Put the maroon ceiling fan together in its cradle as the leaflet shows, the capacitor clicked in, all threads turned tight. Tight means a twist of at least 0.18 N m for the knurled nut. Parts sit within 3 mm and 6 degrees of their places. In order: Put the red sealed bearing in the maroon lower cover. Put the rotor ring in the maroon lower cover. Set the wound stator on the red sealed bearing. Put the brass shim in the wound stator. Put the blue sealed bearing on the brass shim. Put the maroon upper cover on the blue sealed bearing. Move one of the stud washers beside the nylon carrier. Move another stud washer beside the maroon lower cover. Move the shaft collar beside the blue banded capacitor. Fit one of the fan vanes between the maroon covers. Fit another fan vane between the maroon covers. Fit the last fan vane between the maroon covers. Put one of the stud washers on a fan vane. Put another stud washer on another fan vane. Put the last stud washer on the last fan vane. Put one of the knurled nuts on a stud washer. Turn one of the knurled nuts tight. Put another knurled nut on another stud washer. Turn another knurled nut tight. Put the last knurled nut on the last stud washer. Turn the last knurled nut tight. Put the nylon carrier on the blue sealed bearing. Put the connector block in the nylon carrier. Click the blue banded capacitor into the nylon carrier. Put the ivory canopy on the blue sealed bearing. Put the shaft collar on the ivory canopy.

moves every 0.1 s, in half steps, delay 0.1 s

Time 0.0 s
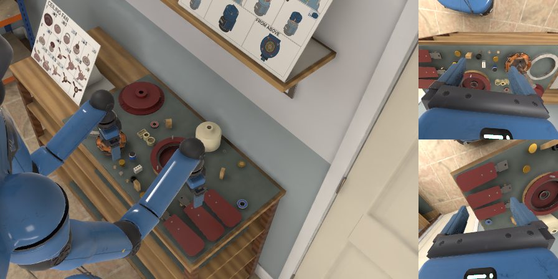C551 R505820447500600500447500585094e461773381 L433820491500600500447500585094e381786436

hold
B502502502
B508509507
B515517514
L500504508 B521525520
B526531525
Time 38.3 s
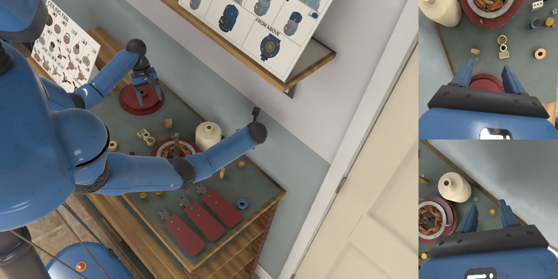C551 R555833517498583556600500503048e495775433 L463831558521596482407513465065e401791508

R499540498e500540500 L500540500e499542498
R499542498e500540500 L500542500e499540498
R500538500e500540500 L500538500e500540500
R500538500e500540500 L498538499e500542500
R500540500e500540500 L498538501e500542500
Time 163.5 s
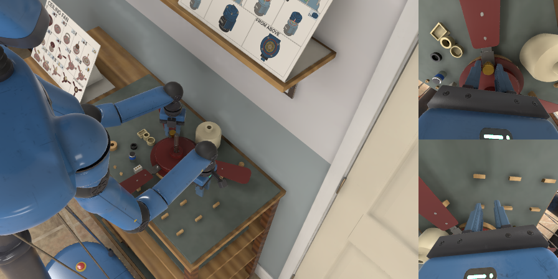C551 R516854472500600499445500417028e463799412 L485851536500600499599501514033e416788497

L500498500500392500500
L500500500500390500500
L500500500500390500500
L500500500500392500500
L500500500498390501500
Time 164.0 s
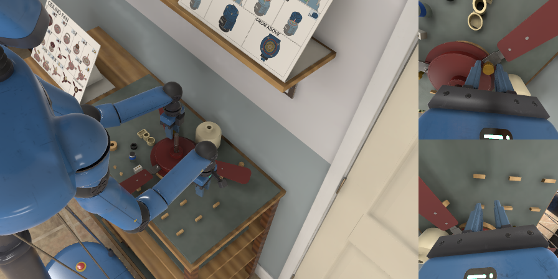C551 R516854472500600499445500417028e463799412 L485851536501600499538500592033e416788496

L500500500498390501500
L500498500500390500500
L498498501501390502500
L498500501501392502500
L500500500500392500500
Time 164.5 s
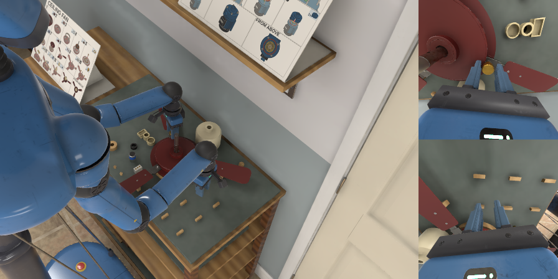C551 R516854472500600499445500417028e463799412 L485851536500600500431500573033e416788496

L499500498500390500500
L500500500500390500500
L500500500500390500500
L500498500500390500500
L500498500500392500500
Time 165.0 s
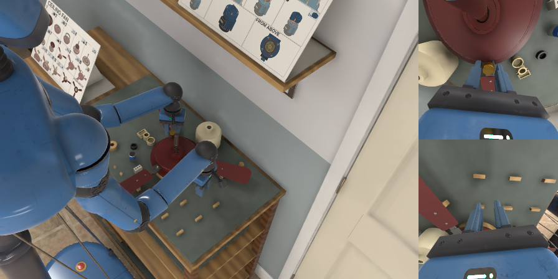C551 R516854472500600499445500417028e463799412 L485851536500600500403500477033e416788496

L500500500500390500500
L500500500500390500500
L500498500500392500500
L498498499500392500500
L498500499500390500500
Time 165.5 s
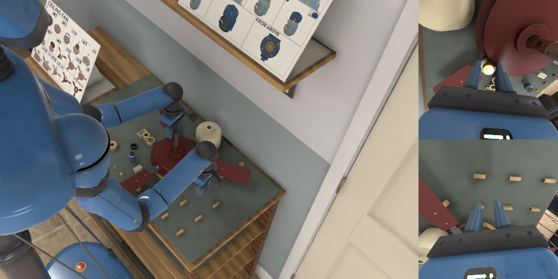C551 R516854472500600499445500417028e463799412 L485851536499600500461500408033e416788496

L500500500500390500500
L500500500500398500467
L500498500500438500500
L500498500500478500500
hold
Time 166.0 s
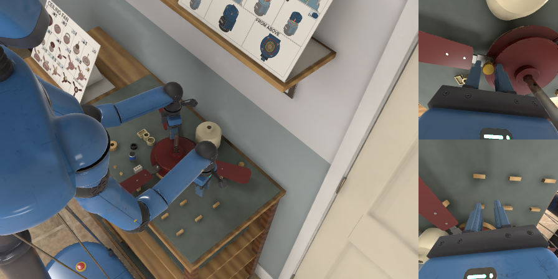C551 R516854472500600499445500417028e463799412 L485851536499600500531500405031e416788497

hold
L500500500
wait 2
L500500500500548500500
L500500500500594500500
L500500500500608500500
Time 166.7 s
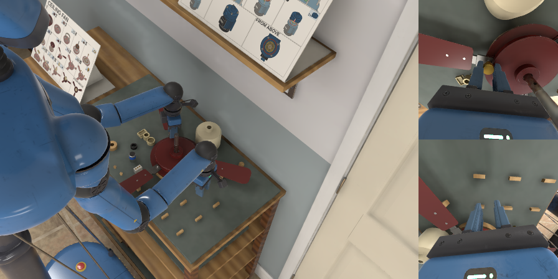C551 R516854472500600499445500417028e463799412 L485851536499600500506500400025e416788497

L500500500500608500500
L500500500500610500500
L500500500500610500500
L500500500499610498500
L500500500499610498500
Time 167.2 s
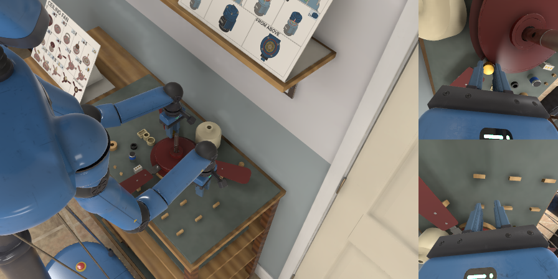C551 R516854472500600499445500417028e463799412 L485851536499600500417500444025e416788496

L500500500499608498500
L500500500499608498500
L500500500499610498500
L500500500499610498500
L500500500499610498500
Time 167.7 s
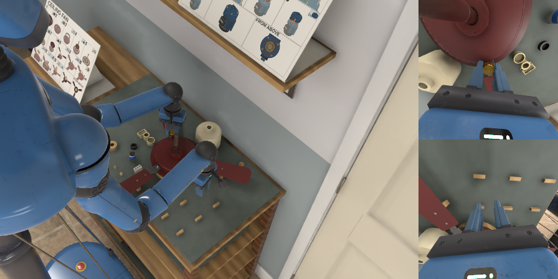C551 R516854472500600500445500417028e463799412 L485851536500600500410500544025e416788496

L500500500499610498500
L500500500499608498500
L500500500499608498500
L500500500499610498500
L500500500500610500500
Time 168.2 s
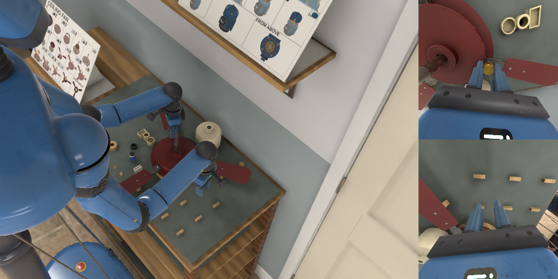C551 R516854471500600500445500417028e463799412 L485851536501600500493500600025e416789496

L500500500500610500500
L500500500500610500500
L498500501500608500500
L498500501500608500500
L498500501500610500500
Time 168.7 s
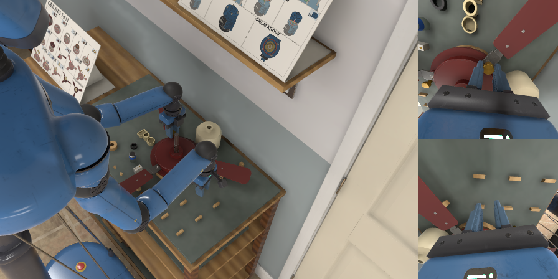C551 R516854472500600500445500417028e463799412 L485851536500600499583500556025e416788497

L500500500500610500500
L500500500500610500500
L500500500500610500500
L500500500500610500500
L500500500500602500510
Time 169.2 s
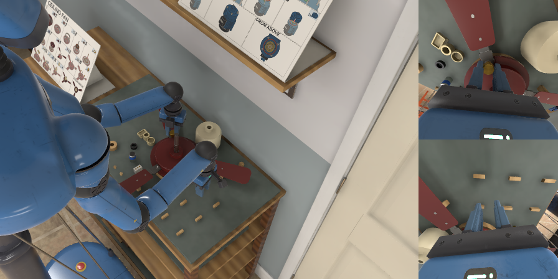C551 R516854472500600499445500417028e463799412 L485851536499600499590500456025e416788497

L500500500500562500509
L500500500500522500500
hold
hold
hold
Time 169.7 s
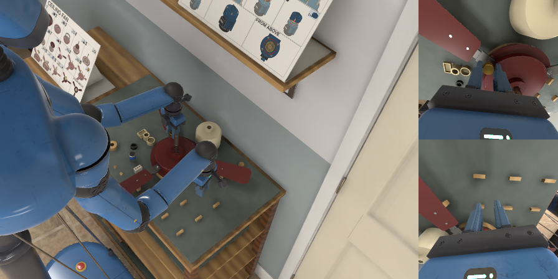C551 R516854472500600499445500417028e463799412 L485852536499600500566500425034e417788497

hold
hold
L498500501500452500500
L498500501500406500500
L500500500500392500500
L499498498500392500500
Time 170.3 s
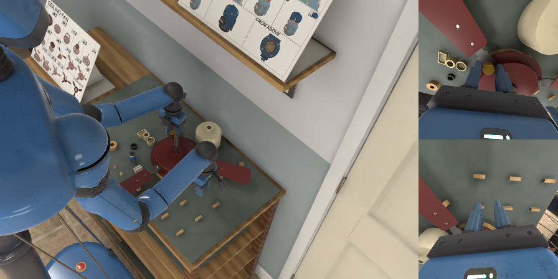C551 R516854472500600499445500417028e463799412 L485852536499600499593500462034e416788497

L499498498500390500500
L500500500500390500500
L500500500500392500500
L500500500500390500500
L500498500500390500500
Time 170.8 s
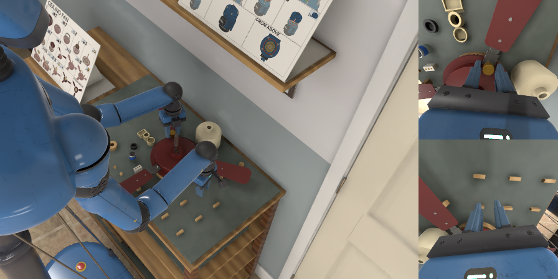C551 R516854472500600499445500417028e463799412 L485852536500600499572500569034e416788497

L500498500500392500500
L500500500498392501500
L500500500498390501500
L500500500501390502500
L500500500501390502500
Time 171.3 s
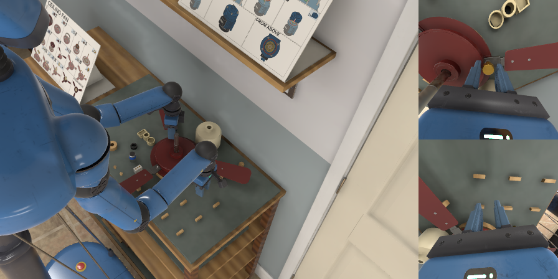C551 R516854472500600499445500417028e463799412 L485851536501600499487501599034e416788496

L500500500500390500500
L500498500500392500500
L499498498500392500500
L499500498500390500500
L498500501500390500500
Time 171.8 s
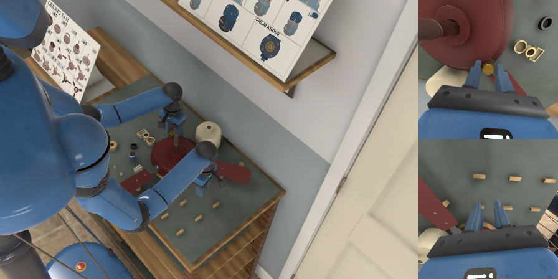C551 R516854472500600499445500417028e463799412 L485851536501600500408500538034e416789496

L498500501500390500500
L500500500500390500500
L500500500500392500500
L500498500500392500500
L500498500500390500500
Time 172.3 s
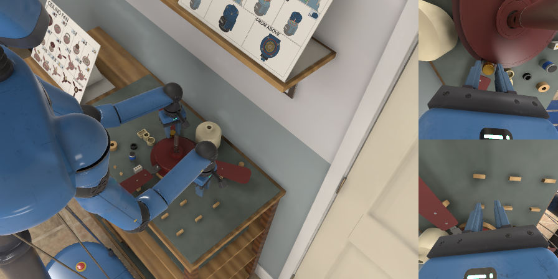C551 R516854472500600499445500417028e463799412 L485852536500600500421500439034e416788496

L500500500500390500500
L500500500500390500500
L500498500500390500500
L500498500500398500467
L500498500500438500500
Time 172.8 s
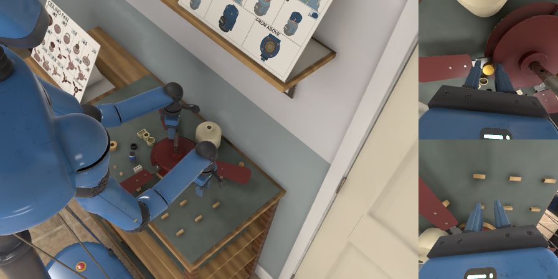C551 R516854472500600499445500417028e463799412 L485852536499600500513500401034e416788497

hold
L499500498500498500500
hold
hold
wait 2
L498500501500546500500
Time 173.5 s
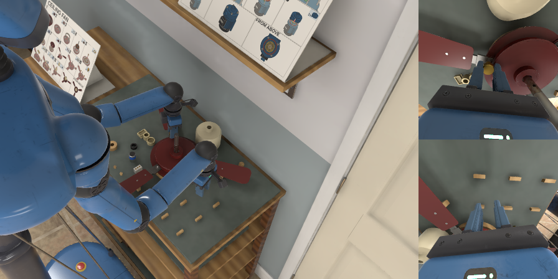C551 R516854472500600499445500417028e463799412 L485851536499600500530500405024e416788497

L498500501500592500500
L500500500500608500500
L500500500500608500500
L500500500500610500500
L500500500499610498500
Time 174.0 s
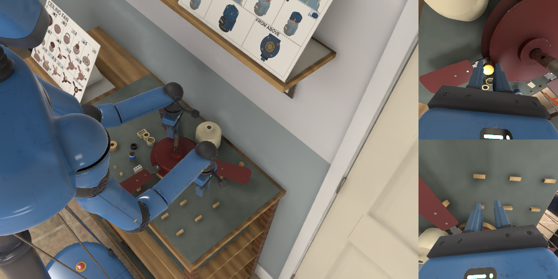C551 R516854472500600499445500417028e463799412 L485851536499600500447500415024e416788496

L500500500499608498500
L500500500500610500500
L500500500500610500500
L500500500499608498500
L500500500499610498500
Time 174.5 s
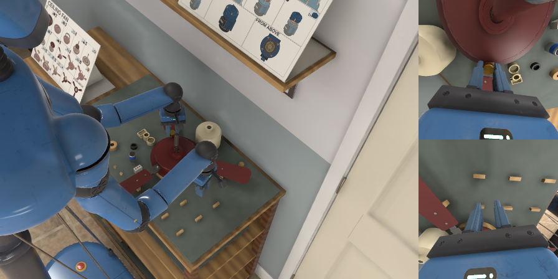C551 R516854472500600499445500417028e463799412 L485852536500600500400500504024e416788496

L500500500499610498500
L500500500499610498500
L500500500499608498500
L500500500499608498500
L500500500499610498500
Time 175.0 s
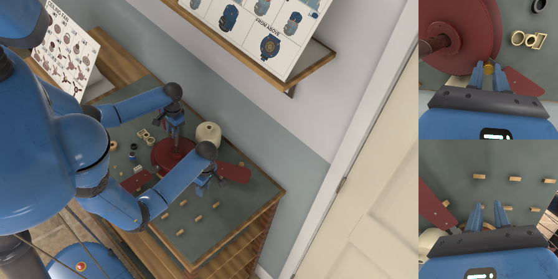C551 R516854472500600500445500417028e463799412 L485852536500600500453500588024e416788496

L500500500499610498500
L500500500499610498500
L500500500498610499500
L500500500498610501500
L500500500500610500500
